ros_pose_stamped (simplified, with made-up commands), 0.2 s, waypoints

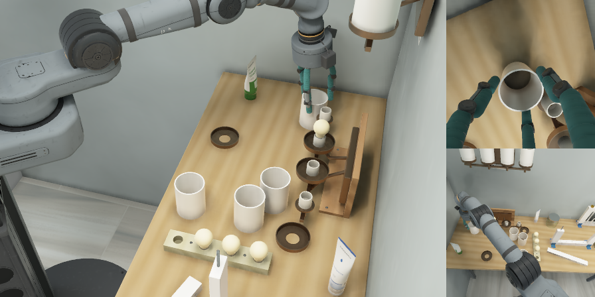R 774 31 85, 15 -4 -99, 94 -31 15, 70. Camera 120 -940 1010, 26 67 -70, 93 -37 0
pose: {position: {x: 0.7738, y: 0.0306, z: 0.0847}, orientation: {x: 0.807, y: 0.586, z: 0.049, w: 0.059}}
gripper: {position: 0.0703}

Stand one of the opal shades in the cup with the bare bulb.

pose: {position: {x: 0.7748, y: 0.0298, z: 0.1071}, orientation: {x: 0.809, y: 0.582, z: 0.051, w: 0.060}}
gripper: {position: 0.0659}
